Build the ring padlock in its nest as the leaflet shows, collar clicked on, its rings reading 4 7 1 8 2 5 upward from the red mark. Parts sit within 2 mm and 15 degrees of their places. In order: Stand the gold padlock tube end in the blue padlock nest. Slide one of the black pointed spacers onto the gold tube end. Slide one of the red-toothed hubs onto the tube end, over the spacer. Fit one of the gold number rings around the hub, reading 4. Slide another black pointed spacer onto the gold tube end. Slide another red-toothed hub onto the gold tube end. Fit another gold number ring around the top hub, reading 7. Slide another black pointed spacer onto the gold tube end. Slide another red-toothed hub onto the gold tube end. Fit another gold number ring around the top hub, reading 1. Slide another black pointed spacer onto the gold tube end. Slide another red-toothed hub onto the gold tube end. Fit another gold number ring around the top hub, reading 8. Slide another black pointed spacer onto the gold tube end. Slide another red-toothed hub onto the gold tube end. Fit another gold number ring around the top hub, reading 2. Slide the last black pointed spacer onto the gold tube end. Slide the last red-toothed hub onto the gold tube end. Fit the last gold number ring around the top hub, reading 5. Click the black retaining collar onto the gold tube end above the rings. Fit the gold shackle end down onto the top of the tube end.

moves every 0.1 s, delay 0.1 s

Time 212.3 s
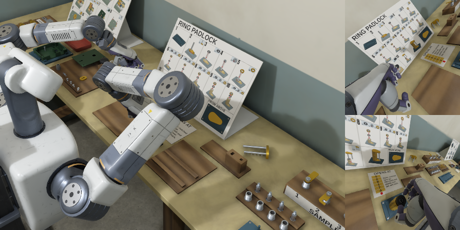C541 R479715500498599517598505482021t517521606i517571607m507544571r490541563l478540557e506642437 L462710559504599485403500476026t517482607i516425608m506456574r490460566l479461559e356678568

Rm500500502r500500502l501500502
Rr500500502
R499499500496504498500
R499498501492507496500l500499501
R498497501492507496500
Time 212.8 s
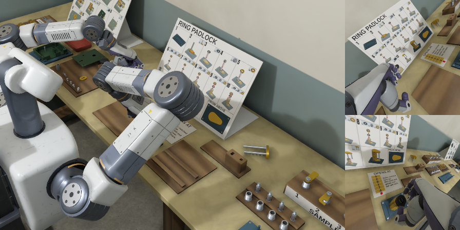C541 R479715500499599514598503478022t517520606i517572607m507544574r490540566l479540559e504642440 L463710559504599485403500476026t517482607i516425608m506456574r490460566l479461559e356678568

R499496501
hold
hold
hold
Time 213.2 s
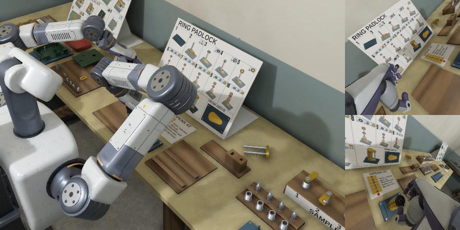C541 R479714500503600508597500474022t517520606i517572607m507544574r490540566l478539560e502641442 L462710559504599485403500476026t517482607i516425608m506456574r490460566l479461559e356678568

Rt501511500i501490500
Rt501512500i501488500
Ri501489500
Rt500505500
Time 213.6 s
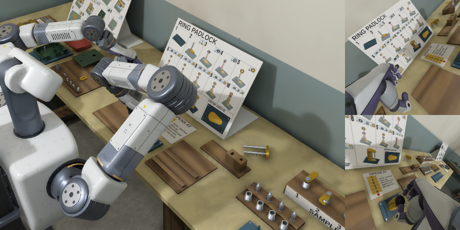C541 R479714500503600508597500474008t517530607i518563608m507544574r490540566l478539560e502641442 L462710559504599485403500476026t517482607i516425608m506456574r490460566l479461559e356678568

Rt500503500
Rt500496500i500498500
Rt500497499i501496499m500500498r500500498l500501498
Rt500502500i500499500m500500501r499500500l501500500
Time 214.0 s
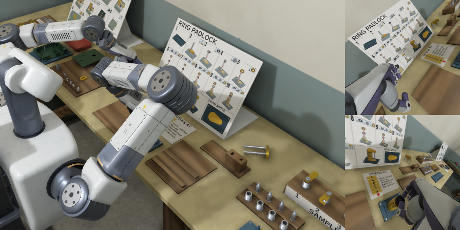C541 R479714500503600508597500474005t517532606i518559608m507544574r490540566l478539560e502641442 L462710559504599485403500476026t517482607i516425608m506456574r490460566l479461559e356678568

Rt500502499i500499499m499500500
Rt500502500i499502501m500500501r500500501l500500501
R500501500i500499500
R500502500t500502499i500497499m500500498r500501498l500501498
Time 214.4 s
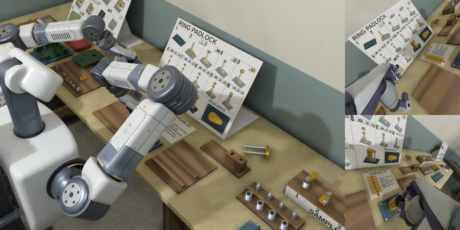C541 R479714500503600508597500474002t517533606i518558608m507544574r490540566l478539560e502641442 L462710559504599485403500476026t517482607i516425608m506456574r490460566l479461559e356678568

R500504500t500502500i500501500m500500501r500500501l501500500
R500504500r500500501
R500503500
R500503500
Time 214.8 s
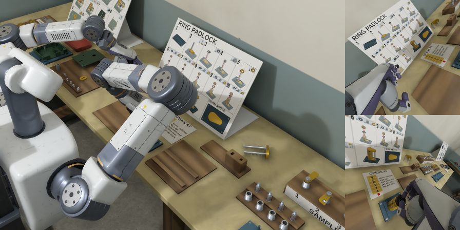C541 R479715500503600508597500474001t517535606i518559607m507544575r490540566l479539559e502642442 L462710559504599485403500476026t517482607i516425608m506456574r490460566l479461559e356678568

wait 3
Rt500499501
hold
Ri499500501
hold
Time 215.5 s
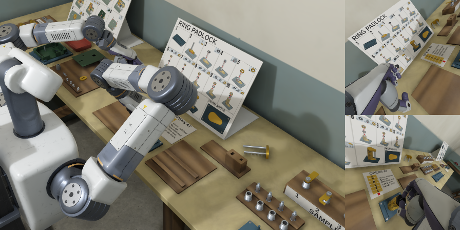C541 R479715500503600508597500474001t517535606i518558608m507544575r490540566l479539559e502642443 L462710559504599485403500476026t517482607i516425608m506456574r490460566l479461559e356678568

hold
R500499500
R500496500
R500490500
R500485500
R500481500e495489492
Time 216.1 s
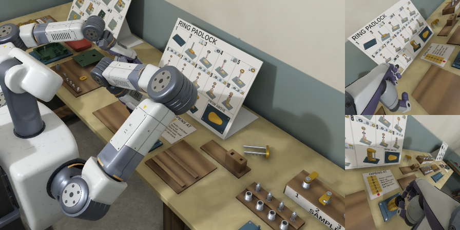C541 R479712500503600508597500474001t517535607i518559608m507544575r490540566l479539559e502641441 L462710559504599485403500476026t517482607i516425608m506456574r490460566l479461559e356678568

R500481500e491485491
R500486500i500500499e492487493
hold
hold
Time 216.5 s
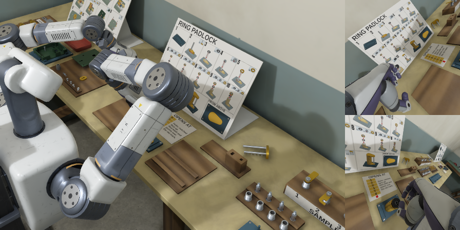C541 R479707500503600508597500474002t517534607i518559608m507544575r490540566l479539559e500636439 L462710559504599485403500476026t517482607i516425608m506456574r490460566l479461559e356678568

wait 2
Rt500501500i500500501
Rt500498503i499504506
Rt500487512i497517515
Rt501472517i496534516
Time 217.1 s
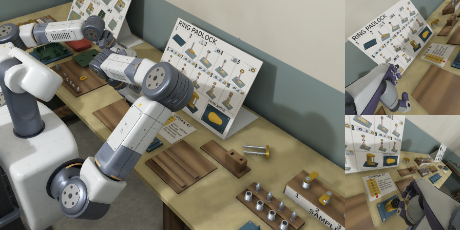C541 R479707500503600508597500474002t517534607i518560610m507544575r490540566l479539559e500636439 L462710559504599485403500476026t517482607i516425608m506456574r490460566l479461559e356678568

Rt499462513i498539509
Rt500470505i500526501
Rt498482499
Rt498491498i501503499
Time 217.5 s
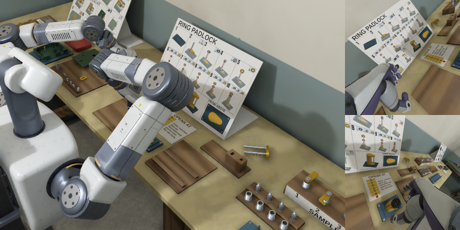C541 R479707500503600508597500474063t517494625i515602625m507544575r490540566l479539559e500636439 L462710559504599485403500476026t517482607i516425608m506456574r490460566l479461559e356678568

hold
hold
hold
Lt500502504i499497505
Lt501509513i498487514
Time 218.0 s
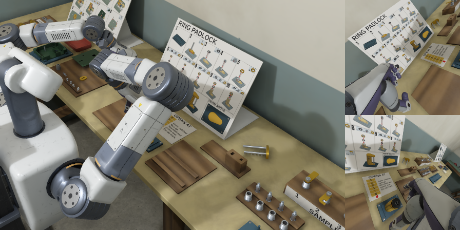C541 R479707500503600508597500474070t515488623i515603625m507544575r490540566l479539559e500636439 L462710559504599485403500476026t517482607i516425608m506456574r490460566l479461559e356678568

Lt500520516i498477515
Lt500526511i500475508
Lt500520504i501485502
Lt499510500i501494500
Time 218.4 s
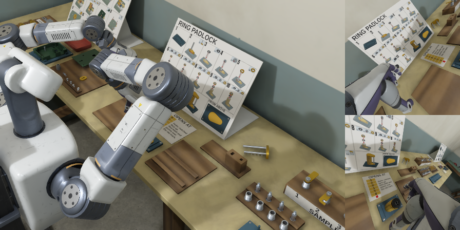C541 R479707500503600508597500474070t515488623i515603625m507544575r490540566l479539559e500636439 L462710559504599485403500476063t517505624i514397624m506456574r490460566l479461559e356678568

Lt498504499
hold
hold
R512501498t500512502i500493501
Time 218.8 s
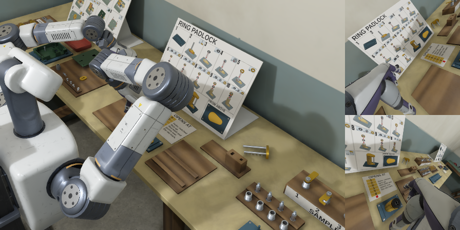C541 R479707500503600508597500474070t515488623i515603625m507544575r490540566l479539559e500636439 L462710559504599485403500476071t515512623i515395624m506456574r490460566l479461559e356678568

R524501495501499499500t500517502i500488501
R538502492t500515501i500490500
R547502491502499498500t500510500i500495499
R557503489502499498500t500509499i500493499
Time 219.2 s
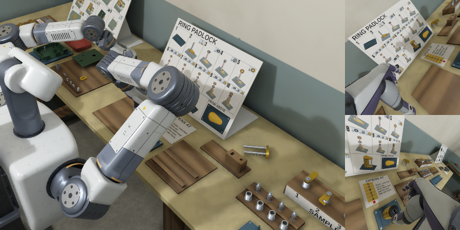C541 R490707498503600509597499475047t515504625i516590626m507544575r490540566l479539559e507638431 L462710559504599485403500476071t515512623i515395624m506456574r490460566l479461559e356678568

R564504488502499498500t500511500i500490500e525511463
R568504487502499498500t500511500i500489500e523513461
R570504487502499497500t500510500i500489500e521514462
R570504487502499497500t500509500i500488500e520516464
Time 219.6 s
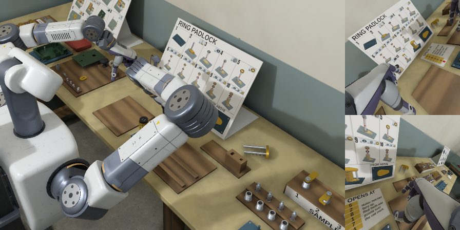C541 R515709494506599512597497476030t515517625i516579626m507544575r490540566l479539559e516644416 L462710559504599485403500476071t515512623i515395624m506456574r490460566l479461559e356678568

R570504487502499497500t500508500i500488500e517516467
R569503487502499497500t500508500i500494500e515517469
R570503487503499497500t500504500i499495500e513518472
R570503487503499497500t500501499i500497499e511517476
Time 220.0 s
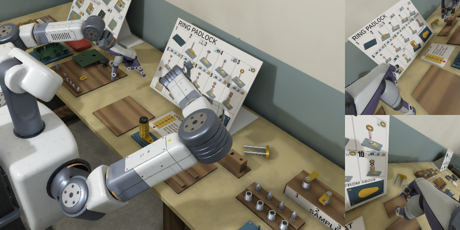C541 R542710489508599514597495478014t515526625i516568626m507544575r490540566l479539559e522650404 L462710559504599485403500476071t515512623i515395624m506456574r490460566l479461559e356678568

R570504487503499497500t500505498i500492498m500500498r500500498l500500499e510517480
R568505487502499497500t500501500i500499500m499500500r500500499l499500500e509517485
R564506488503499497500l500500501e508517489
R553513491i500503501m500500501r500500501l500500501e507516494
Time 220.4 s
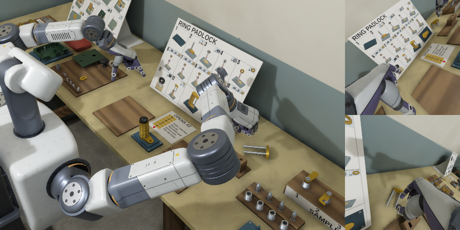C541 R569712483511598517598493479009t515529624i515563625m506543574r490540565l478539559e526657398 L462710559504599485403500476071t515512623i515395624m506456574r490460566l479461559e356678568

R541520493502499498500
R523525497e508519500
R510523499e507519498
R502515501e505514500
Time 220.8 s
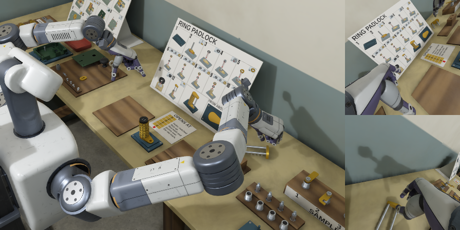C541 R583719481512597519598492480011t515528624i515565626m506544574r490540566l478539560e528662397 L462710559504599485403500476071t515512623i515395624m506456574r490460566l479461559e356678568

hold
hold
hold
hold
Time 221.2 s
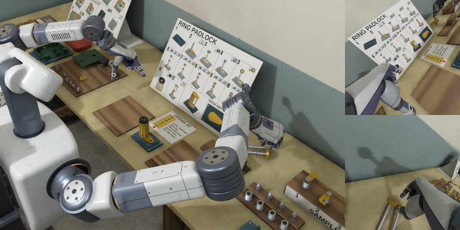C541 R584722481513597520598491480011t515528624i515565626m506544574r490540566l478539560e529666397 L462710559504599485403500476071t515512623i515395624m506456574r490460566l479461559e356678568

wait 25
R500504500499501501500
R500508500498501501500
R501512501498501502500
R502513501
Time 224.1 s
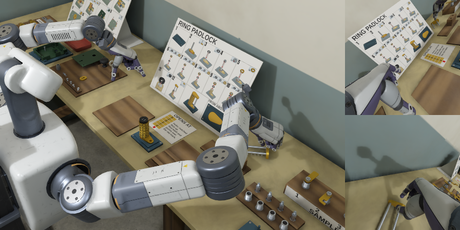C541 R584724481512598518597492479011t515528624i515565626m506544574r490540566l478539560e530667399 L462710559504599485403500476071t515512623i515395624m506456574r490460566l479461559e356678568

R501513501499500501500
R501512501
R501510501
R501507501
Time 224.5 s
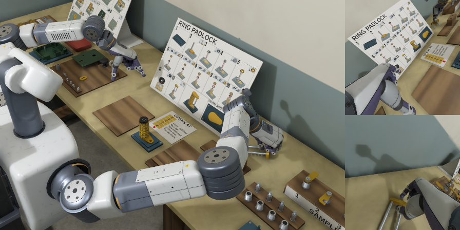C541 R584729482511598517598493479011t515528624i515565626m506544574r490540566l478539560e531669400 L462710559504599485403500476071t515512623i515395624m506456574r490460566l479461559e356678568

R500503501
hold
R500500500
hold
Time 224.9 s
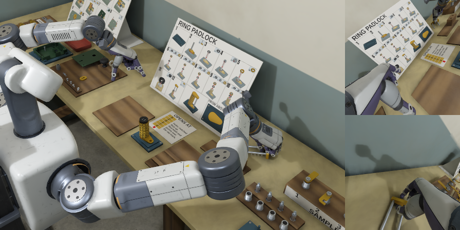C541 R584731482511598517598493479011t515528624i515565626m506544574r490540566l478539560e531669400 L462710559504599485403500476071t515512623i515395624m506456574r490460566l479461559e356678568

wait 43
Rt500506500i500494500
hold
Rt500506500i500494500
Rt500505500i501494500
Rt500505500i501494500
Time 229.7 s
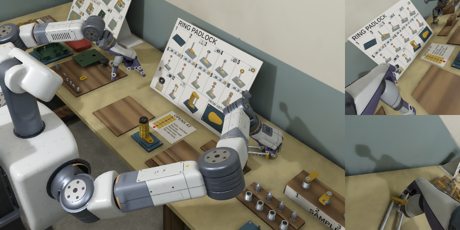C541 R584731482511598517598493479002t515534625i516559626m506544574r490540566l478539560e531669400 L462710559504599485403500476071t515512623i515395624m506456574r490460566l479461559e356678568

Rt500503500i501493500
Rt500503499i500496499
Rt501510497i502490496m500500498r500500498l501500498
Rt502516494i503484493m500500497r500500497l501500497
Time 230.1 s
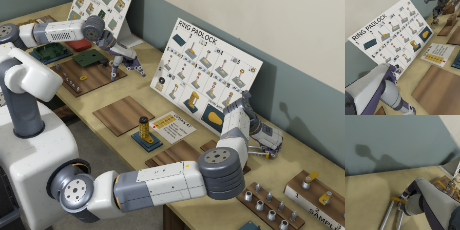C541 R584731482511598517598493479000t515536625i516555626m506544574r490540566l478539560e531669400 L462710559504599485403500476071t515512623i515395624m506456574r490460566l479461559e356678568

Rt502518493i503483492m500500497
R500497500t502519493i503483493m500500497r500500497l501500497
R500489500m500500497r500500497
R497478501m500500497l501500498
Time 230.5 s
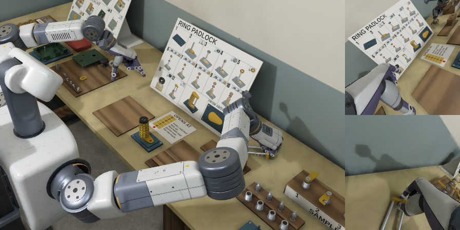C541 R584730482511598517598493479000t515537624i520554626m506544570r490540562l479539556e531669400 L462710559504599485403500476071t515512623i515395624m506456574r490460566l479461559e356678568

R490469504i498483493m500500497r500500497l500500498e495485499
R484469506500497500500t506516494i497483492m500500497l500500498e494483498
R484478506500491500500
R487490504500483500500t510517494i502483493m500500497r500501498l500501498
